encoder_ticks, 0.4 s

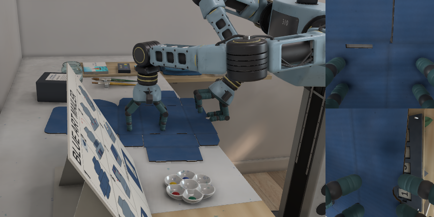R joints 112 -7 -124 124 -121 73 140, 348 24 10, 59 0 -81, -81 -1 -59, 34, tips 19 -25 110, 19 26 110, -19 26 110, -19 -25 110. L joints 85 23 -95 73 -92 82 51, 538 98 16, 0 0 -100, 100 0 0, 83, tips 19 51 131, 19 -49 131, -19 -49 131, -19 51 131. Torso joints 638. Base. Camera 623 1107 486, -12 -92 -38, -99 11 5
3319,1971,635,3459,671,2873,3637,34,19,-25,110,19,26,110,-19,26,110,-19,-25,110,3012,2304,965,2884,997,2981,2633,83,19,51,131,19,-49,131,-19,-49,131,-19,51,131,638,0,0,2048

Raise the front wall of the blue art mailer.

3332,1985,647,3460,684,2871,3618,34,19,-25,110,19,26,110,-19,26,110,-19,-25,110,2996,2303,956,2880,987,2961,2633,86,19,50,131,19,-53,131,-19,-53,131,-19,51,131,637,0,0,2048
